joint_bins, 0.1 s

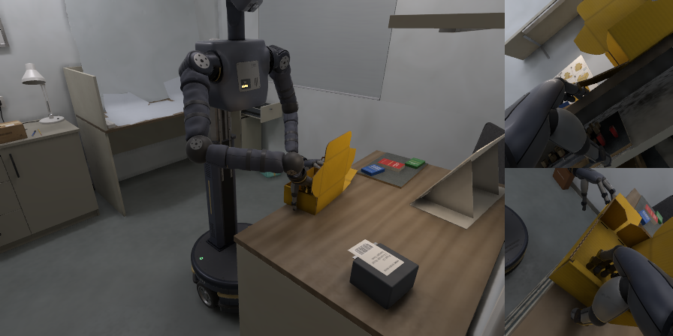R joints 38 29 -51 79 79 -73 -71, 489 -103 838, 2 -2 -100, -19 98 -2, 70, tips 15 5 124, 21 89 126, 4 89 125, -13 90 122, -27 90 109. L joints -14 37 -49 87 66 55 -37, 385 202 779, 81 -11 -58, -57 9 -82, 96, tips 15 12 123, 21 -104 125, 4 -106 125, -13 -107 122, -28 -104 102. Torso joints 786. Base. Camera 1060 -906 1442, -65 63 -43, 70 71 -1

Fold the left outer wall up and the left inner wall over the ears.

128 128 128 128 128 128 128 189 128 128 128 128 128 128 128 128 128 128 128 128 128 128 128 128 128 128 128 128 128 128 255 128 128 128 128 128 128 128 128 128 128 128 128 128 128 128 128 128 128 128
